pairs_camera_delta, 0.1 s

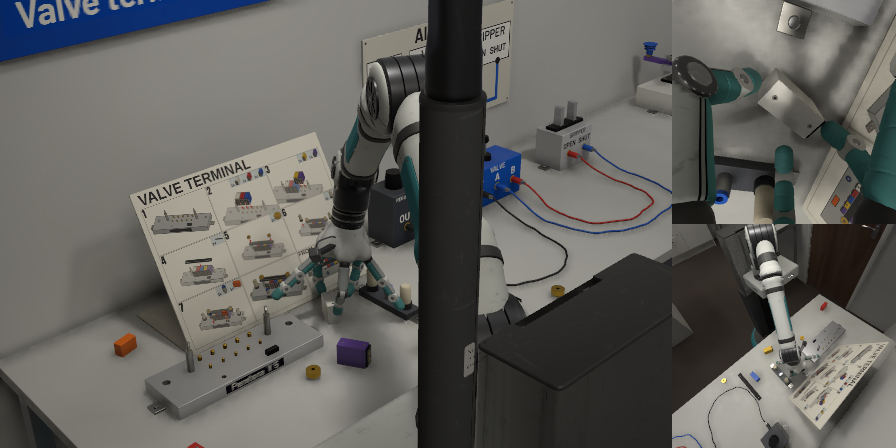R 1 135 1725, -13 91 38, -6 -39 92, 66, tips 0 -41 146, 112 -36 130, 24 34 146, -24 34 146, -112 -36 130. Base. Camera 935, -3 -89 -45

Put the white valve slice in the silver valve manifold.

position x=+0 y=+3 z=+1 rotation rx=+0.1 ry=+0.0 rz=+0.0 grip=-16 thumb thumb_x=+0 thumb_y=+7 thumb_z=+0 index index_x=+1 index_y=+0 index_z=-1 middle middle_x=-4 middle_y=-6 middle_z=+0 ring ring_x=+4 ring_y=-6 ring_z=+0 little little_x=-1 little_y=+0 little_z=-1 | base forward=+0 left=+0 turn_left=+0.0
